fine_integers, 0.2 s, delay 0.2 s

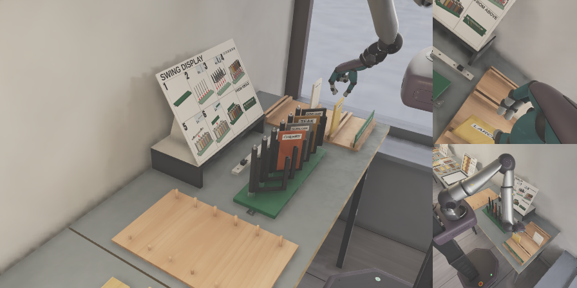R 389 -236 175, 5 1 -100, 100 1 5, 21, tips 15 29 124, 24 65 125, 7 65 125, -10 40 66, -21 39 59. Base. Camera 31 1121 773, 47 -71 -53, -83 -56 1
38879,-23592,17499,21892,22136,583,2127,1467,2886,12403,2400,6499,12531,667,6528,12510,-966,4028,6593,-2145,3896,5919,0,0,0

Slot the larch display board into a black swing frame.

38790,-23425,17403,21895,22139,580,2088,1479,2878,12402,2399,6465,12466,666,6533,12507,-972,4034,6573,-2070,3866,5851,-2,15,-1
